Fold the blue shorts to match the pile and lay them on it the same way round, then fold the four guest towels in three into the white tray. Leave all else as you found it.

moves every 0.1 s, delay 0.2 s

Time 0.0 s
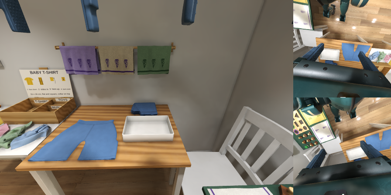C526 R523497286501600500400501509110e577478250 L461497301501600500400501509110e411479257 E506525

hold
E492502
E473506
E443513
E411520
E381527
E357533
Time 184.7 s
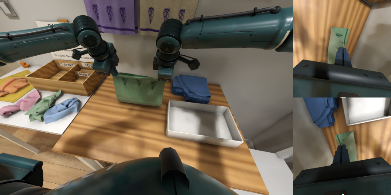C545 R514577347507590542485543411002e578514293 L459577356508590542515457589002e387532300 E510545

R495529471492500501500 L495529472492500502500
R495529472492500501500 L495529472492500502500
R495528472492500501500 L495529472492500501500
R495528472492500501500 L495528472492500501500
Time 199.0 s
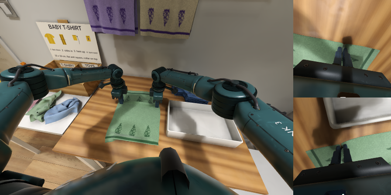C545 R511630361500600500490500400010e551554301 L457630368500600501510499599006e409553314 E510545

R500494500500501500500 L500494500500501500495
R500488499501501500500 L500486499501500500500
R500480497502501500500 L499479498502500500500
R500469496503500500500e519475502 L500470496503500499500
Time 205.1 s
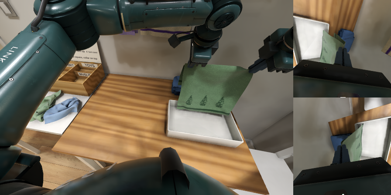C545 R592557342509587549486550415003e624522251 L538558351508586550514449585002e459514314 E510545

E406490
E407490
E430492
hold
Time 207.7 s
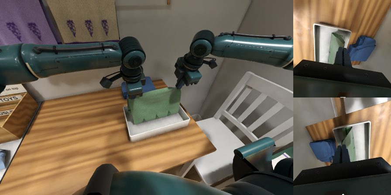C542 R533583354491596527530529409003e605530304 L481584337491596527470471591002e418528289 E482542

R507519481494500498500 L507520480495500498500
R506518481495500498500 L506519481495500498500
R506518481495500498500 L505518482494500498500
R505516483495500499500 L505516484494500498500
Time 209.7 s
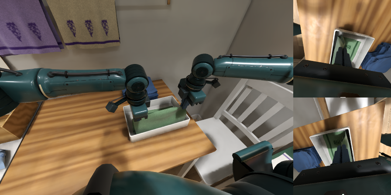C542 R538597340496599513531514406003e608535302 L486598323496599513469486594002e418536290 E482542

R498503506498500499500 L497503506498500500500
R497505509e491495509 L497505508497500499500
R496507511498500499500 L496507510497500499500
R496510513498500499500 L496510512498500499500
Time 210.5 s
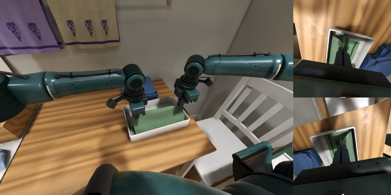C542 R535603347497600508532508406003e601534309 L484603330498600508469492595002e419540290 E482542

R493520521497500499500 L493520521497500499500
R492522523497500500500 L493522523497500499500
R492522523498500499500 L493523523497500499500
R493522522498500499500 L493522522497500499500
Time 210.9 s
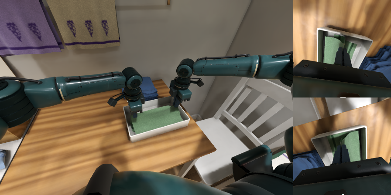C542 R532611356499600504532504405003e592536315 L481612339499600504469496595002e423546291 E482542

R494521519497500499500 L493521520497500499500
R495519517496500499500 L494519517497500499500
R495518515496500499500 L496518515497500499500
R495516512496500499500 L496516513496500499500
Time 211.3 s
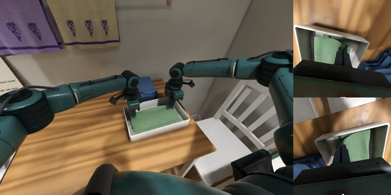C542 R529620364500600499531499405003e583541321 L478621347500600499469501595002e430553292 E482542

R496514510496500499500e482506507 L497515510496500499500
R498508506498500499500 L498509506
R500504502
L499500501500500500500
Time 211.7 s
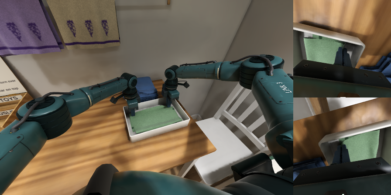C542 R527626370502600493531493405003e576543324 L476627352502600494469507595002e439557292 E482542

hold
hold
hold
R501502500501500500507 L500499501500500500510
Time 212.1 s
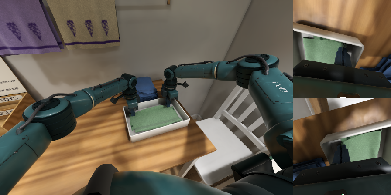C542 R527626370502600493531493405004e576543324 L476627353502600494469507595002e439557292 E482542

R501501501501500500517 L500499502501500500518
R501500502501500500500 L500498502
R500496502 L499496501501500500500
R500488501502500501500 L499488501502500501500
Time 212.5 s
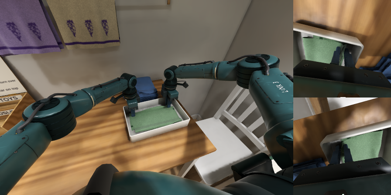C542 R528626370502600494532494405021e576543324 L476627353502600494469506595020e439557292 E482542

R500480501503500501500 L499480501503500501500
R500472501504500501500 L500473500504500501500e486481503
R499468501505500501503 L499469501504500502503
R498469501508500502500 L499470501508500503500
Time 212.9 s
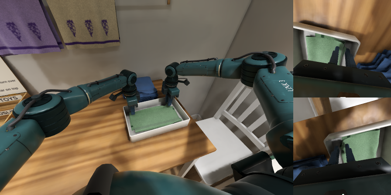C542 R527619370501600498532498405021e579540323 L476619353501600498469502595020e434552292 E482542

R496473501511500504500 L497472502512500503500
R493475501513500505500 L494474501513500504500
R490476500514500505500e514488491 L491475500514499504500
R487477500514500505500 L489476499514500504500
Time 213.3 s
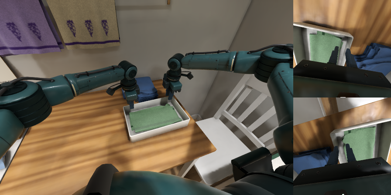C542 R526607371496599513531514406024e586535319 L474607354496599513469486594023e426543292 E482542

R485477499514500504504 L486476498514500505504e478476493
R482477498514500505500 L485476498514500505500
R483479497513500505500 L485478498513500504500
R489487498509500503500 L490486498508500502500
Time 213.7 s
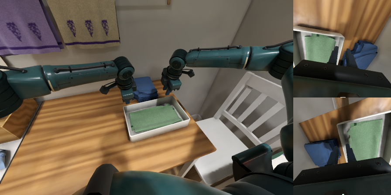C542 R520597370489594533530535411028e590531316 L469597353489593534471464589027e416534289 E482542

R495496499
hold
R500501500
hold
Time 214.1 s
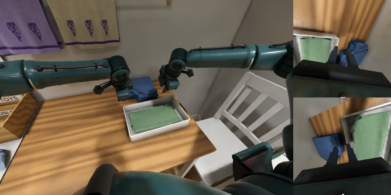C542 R517594370486591540528543414028e591530316 L466593353487591540471458586027e413531287 E482542

hold
R492496504507500502500 L491496504507500503500
R484492507514500504500 L482492507515500505500
R479490507518500506500 L478489507518500506500
R478489508519500506500e494502504 L479489507518500506500
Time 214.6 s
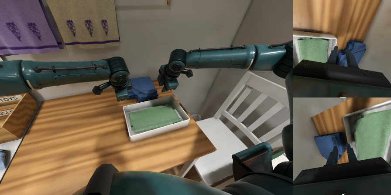C542 R513592371484586548527551418028e590531316 L463592354483586549473448581027e410530286 E482542

R479489509518500506500e492501505 L479489508518500506500
R479488509518500506500 L479489508518500505500
R479488508518500506500 L479489508518500505500e489495493
R479488508518500506500 L480488509517500506500e490497494
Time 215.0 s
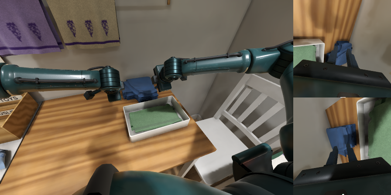C542 R505587374477569569522573435028e587532318 L454587357477568569478427565027e404528283 E482542

R480488509518500506500 L480487509517500506500e491500495
R479487509519500506500 L480488509518500506500e490503495
R480487509518500506500 L479488509518500506500e491503495
R480487509518500506500 L480488509518500506500
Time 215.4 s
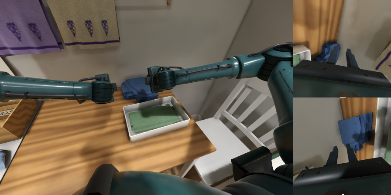C542 R496582378472546584515589456028e582536321 L445582361472546584486411544027e400528280 E482542

R480487510518500506500 L480487509518500505500
R480487509518500506500 L480487508518500505500
R480487509518500506500 L480487509518500506500
R481487509518500505500 L481487509517499506500
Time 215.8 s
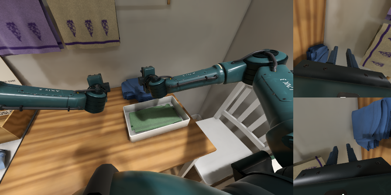C542 R487577382469521593506598480028e575542325 L437577365470520593493402519027e396530279 E482542

R481486509518500505500 L481487510517499505500e498508500
R481487509517500505500 L481488509517500505500e497507499
R481487509517499506500 L481487510517500506500e495514498
R481487510517500506500 L480487510517500506500e495519498
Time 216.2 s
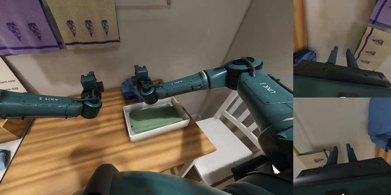C542 R479571386469495595498600505028e566548327 L429571369468494595501400495027e395534278 E482542

R481487510517500505500 L480487510517500505500e497518499
R481487510517500505500 L481487510517500505500e497518499
R482487510517500506500 L481487510517500506500
R482488510517500506500e468509499 L481488510517500506500e502519501
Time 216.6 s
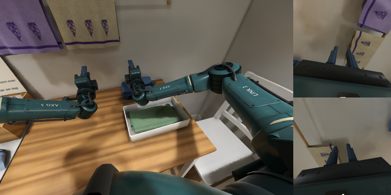C542 R471565390470469590490595530028e555552328 L420565373470469590510405470027e393541278 E482542

R481487510517500505500 L481488511517500505500
R481487510517500505500 L481488511517500505500
R482489510516500505500 L483488511516500506500
R483489510516500505500 L484489510515500505500
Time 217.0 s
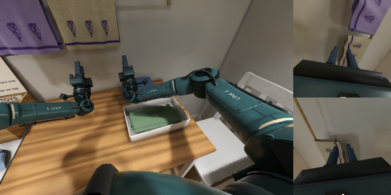C542 R463560394474446580483584552028e541557327 L412561377473445580517416448027e396549279 E482542

R489493506510500503500 L489493506510500503500
hold
hold
hold
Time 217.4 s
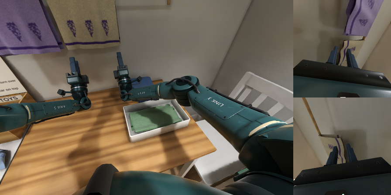C542 R458557397477433570479574564028e529561324 L408557380477433570521426436027e400554281 E482542

hold
hold
E509494
E532477
E561455
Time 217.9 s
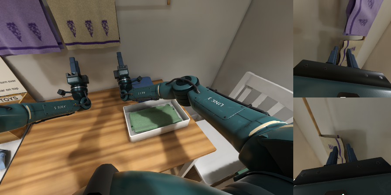C542 R459557397477433571479574563028e530561324 L408557380477433571521426436027e400553281 E482542

E582440
E582440
E560456
hold
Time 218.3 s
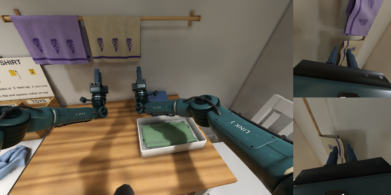C532 R500561400494433574495574567028e552565312 L447561396494433574505426433027e416557301 E496532

hold
hold
hold
hold
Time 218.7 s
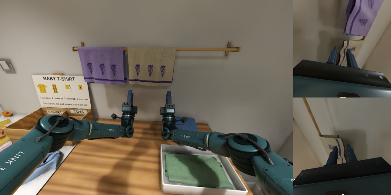C525 R527564397506433574506574567028e564568302 L474564401506433574495426433027e428560313 E505525

hold
R501495506501500500500 L501494504
R502490512502500500500 L501488507
R501488514503500500500 L501485508
R501489512 L501486507
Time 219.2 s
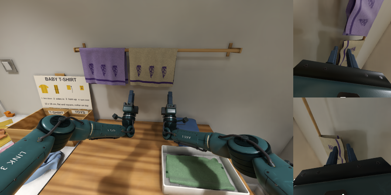C525 R528562399506432573506573568028e562568302 L475562402506433574494426433027e429559313 E505525

R501490509502500500500 L501488507
R501490506502500500500 L501490506
R500491503 L501493505
R500491502 L500494504
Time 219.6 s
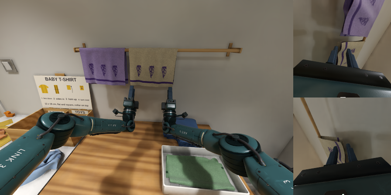C525 R529557403506430571506571570028e557568303 L475557405506433574494426433027e430557314 E505525

R501491502 L500494504
R500492501 L501495503
R500492500 L501497503
R500492500
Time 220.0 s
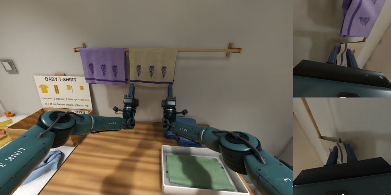C525 R529554404506430571506571570028e558565303 L475554407506433574494426433027e430556314 E505525

L500499501
R500499500
hold
hold
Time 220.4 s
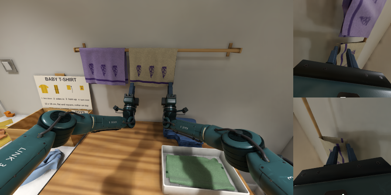C525 R529552404506430571506571570028e559564303 L475554407506433574494426433027e431556314 E505525

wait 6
R500499502 L500498502
R501499505 L500496504
R501499507 L501494506
R500499508 L501493507
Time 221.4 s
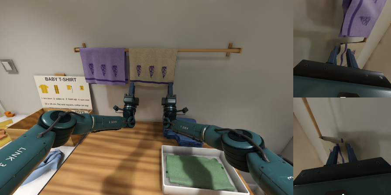C525 R529551404506430571506571570028e558564303 L475553408506433574494426433027e431556314 E505525

R500499507 L500493506
R500499505 L500495505
R500499503
hold
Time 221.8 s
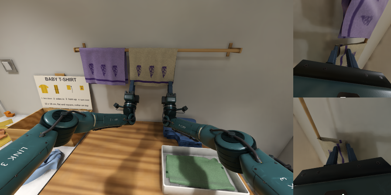C525 R529551407506430571506571570028e553566303 L476550410506433574494426433027e433555314 E505525

L500500500
R500500500
hold
hold
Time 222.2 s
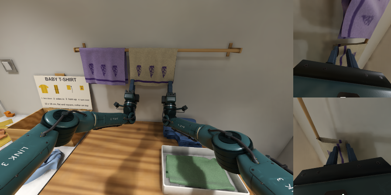C525 R529551408506430571506571570028e553566303 L476550411506433574494426433027e433555314 E505525

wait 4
R500501499
R500501498500500500490 L500500500500500500490
R500501499500500500490 L500500500500500500490e503496501
R500500500501500500490 L500500500500500500476e503496501
R500500500501500500491 Le500500500
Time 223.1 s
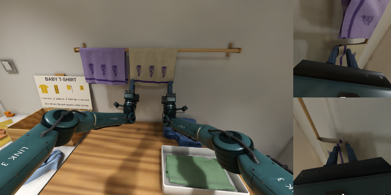C525 R529551407506430571506571570020e554566303 L476550411506433574494426433019e433555314 E505525

R500500500500500500493 L500500500
hold
R500500500500500500495
hold
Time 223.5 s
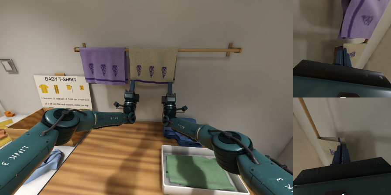C525 R529551407506429570506571571004e553566303 L476550411506433574494426433002e433555314 E505525

hold
hold
hold
hold
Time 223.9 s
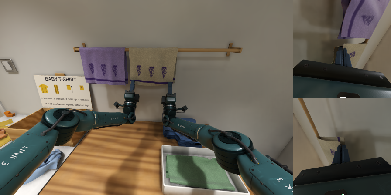C525 R529551407506429570506571571003e553566303 L476550411506433574494426433002e433555314 E505525

hold
hold
hold
R500499499499500500500 L500500499
R500498493497500500500 L499498493498500500500
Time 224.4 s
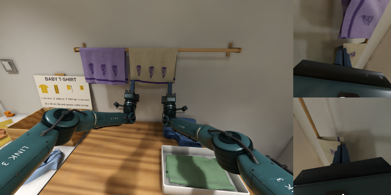C525 R529551407506429570506571571003e553566303 L476550411506433574494426433002e433555314 E505525

R500495486494500500500e538482502 L499496486495500500500
R499494481493500500500e540481499 L498494481494500501500
R498493480493500501500e533483497 L498495480494500501500
R498491475491500501500e534481495 L497493476493500501500
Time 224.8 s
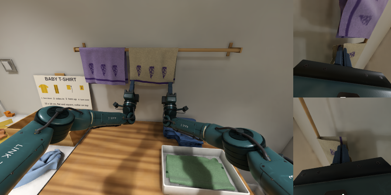C525 R529550403506433574506575566003e566560303 L475549407506437577494422437002e426550313 E505525

R498488468488500501500 L497490469490500501500
R497486464486500501500 L497486465488500501500e468473488
R497485465485500502500 L497485465488500501500e471473486
R497484467484500502500 L497485467486500501500e474474485
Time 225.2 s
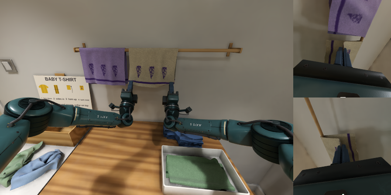C525 R528546392507446584505584554003e581552300 L474546396507448585496415448002e413541310 E505525

R497482468484500501500 L497484468485500501500e475475483
R497480468483500501500 L497481468484500501500e478474482
R497480470483500502500 L498480470483500502500e480474481
R497479472483500502500 L498479472483500502500e483473480
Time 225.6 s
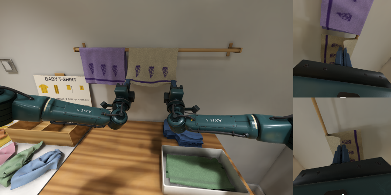C525 R527539377508466594503594533003e591543295 L473539382508466594497406466002e402529303 E505525

R497479472483500502500 L497479471483500502500e485473479
R497480472483500501500 L497480472484500501500e488474479
R498481473483500501500 L498481473483500501500
R498483473483500502500e501475492 L498483473482500502500
